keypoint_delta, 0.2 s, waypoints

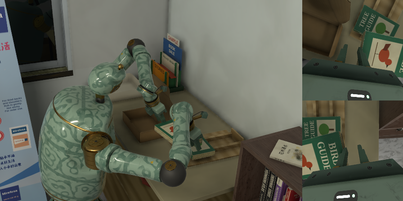R 207 919 1357, 36 91 22, 55 -2 -83, 31. L 67 918 1567, 34 91 24, 54 1 -84, 31. Base. Camera 1877, 1 46 89, 100 -2 0

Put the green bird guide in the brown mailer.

R517499466493500508501501502 L531499468506499494501501501 B484509524
